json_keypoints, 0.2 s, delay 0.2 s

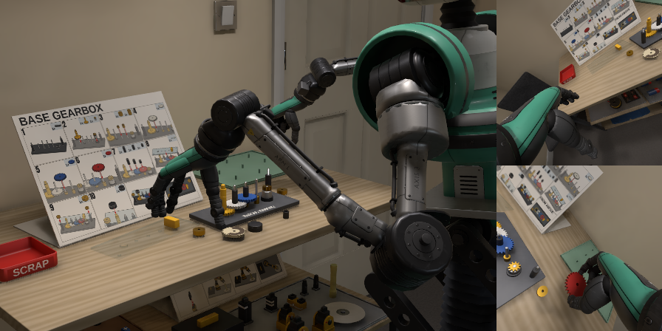R 567 -187 123, 0 0 -100, 97 24 0, 28, tips 15 17 124, 15 75 125, 6 44 66, -9 40 58, -21 40 53. L 315 456 174, 0 0 -100, -100 0 0, 96, tips 15 12 123, 21 -106 124, 4 -106 125, -13 -107 122, -28 -104 102. Base. Camera -413 1284 580, 57 -77 -28, -80 -59 0
{"right": {"points": [567.3, -187.1, 242.9, 544.2, -192.7, 122.9, 590.7, -181.0, 122.9], "thumb": [15.1, 16.5, 124.3], "index": [15.0, 75.1, 125.5], "middle": [6.1, 43.7, 65.6], "ring": [-9.5, 40.0, 58.2], "little": [-21.2, 40.0, 52.8]}, "left": {"points": [314.8, 455.7, 294.2, 256.8, 455.7, 174.2, 372.8, 455.7, 174.2], "thumb": [15.0, 12.0, 123.1], "index": [21.1, -105.7, 124.2], "middle": [4.0, -106.2, 125.3], "ring": [-12.6, -106.9, 121.5], "little": [-28.2, -104.4, 102.2]}, "base": [0.0, 0.0, 0.000]}

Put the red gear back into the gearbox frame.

{"right": {"points": [546.3, -91.1, 247.8, 530.0, -95.1, 127.8, 562.3, -86.9, 127.7], "thumb": [16.2, 34.2, 121.4], "index": [16.9, 57.3, 122.1], "middle": [6.1, 44.8, 62.6], "ring": [-10.5, 41.5, 56.7], "little": [-21.0, 40.5, 52.0]}, "left": {"points": [315.0, 456.1, 293.8, 257.0, 456.1, 173.9, 373.0, 456.1, 173.8]}, "base": [-0.2, -0.1, 0.000]}
